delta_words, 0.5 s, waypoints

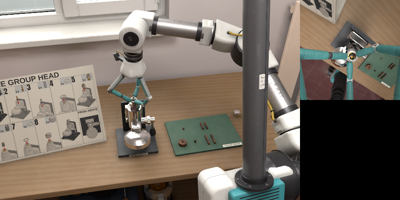R -73 743 932, -5 100 5, 96 3 28, 20, tips 0 -13 167, 20 11 167, -13 7 167. Base. Camera 928, -1 61 79, 100 2 0

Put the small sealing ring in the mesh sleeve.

R left 1 down 6 away 1 tipaway 0 close 15t500508496i489494495m511494493 B500500500
